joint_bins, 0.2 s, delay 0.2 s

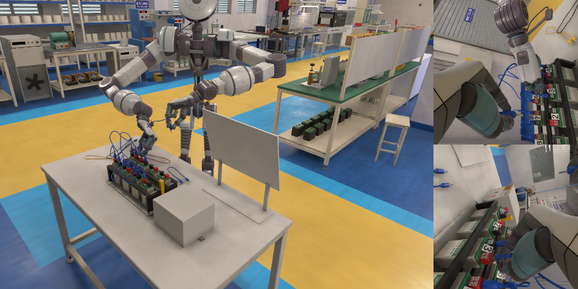R joints 49 46 -60 103 17 -43 -1, 754 -180 181, 60 -30 -74, 55 83 12, 0, tips 21 45 153, 25 71 155, 9 55 79. L joints 93 41 -99 98 98 -19 -61, 747 -19 345, 62 -24 -75, 16 97 -17, 0, tips 21 -43 153, 25 -70 155, 9 -56 78. Torso joints 569. Base. Camera 2100 315 920, -90 -7 -44, -9 100 3

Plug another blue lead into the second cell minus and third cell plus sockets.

126 128 128 126 126 130 128 0 128 128 128 128 128 128 128 129 127 128 128 128 127 128 128 128 1 128 128 128 128 128 128 128 128 128 128 128 128 128
